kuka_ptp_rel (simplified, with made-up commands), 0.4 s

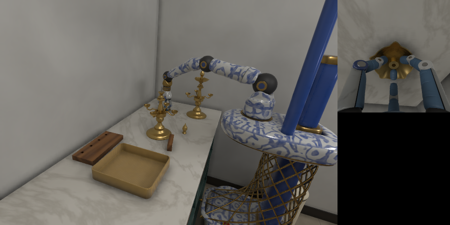R joints 20 75 -1 45 2 57 -5, 666 -221 23, 5 -2 -100, 96 -26 5, 33, tips 0 -24 147, 21 12 146, -21 12 147. Torso joints 575. Base. Camera 203 1038 555, 30 -87 -39, -93 -35 7

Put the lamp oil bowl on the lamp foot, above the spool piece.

GRIP(17.0)
SET_thumb({thumb_x 0.0, thumb_y 4.9, thumb_z 0.0})
SET_index({index_x -3.4, index_y -1.8, index_z 0.1})
SET_middle({middle_x 3.4, middle_y -2.8, middle_z 0.1})
